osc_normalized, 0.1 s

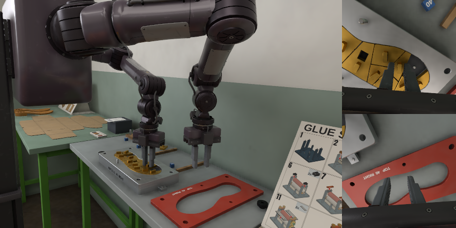R 429 -246 94, 0 0 -100, 95 -32 0, 31. L 350 -56 50, 0 0 -100, 42 -91 0, 17. Base. Camera -118 -775 399, 61 77 -19, 79 -61 3

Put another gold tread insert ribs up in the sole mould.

[0.000, 0.000, 0.000, 0.000, 0.000, 0.000, 0.43, 0.014, 0.021, 0.032, -0.009, -0.015, -0.028, 0.69, 0.000, 0.000, 0.000]
